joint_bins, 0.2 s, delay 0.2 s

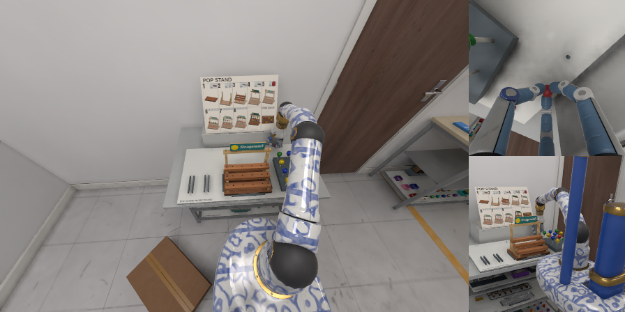R joints 21 62 15 54 -15 65 -17, 663 -152 50, 0 0 -100, 98 17 0, 10, tips 0 -11 145, 12 6 146, -12 7 145. Torso joints 518. Base. Camera 17 145 739, 64 -4 -77, -7 -100 0

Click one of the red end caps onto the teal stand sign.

120 108 129 147 131 129 140 29 128 128 128 128 128 128 128 128 128 128 128 128 128
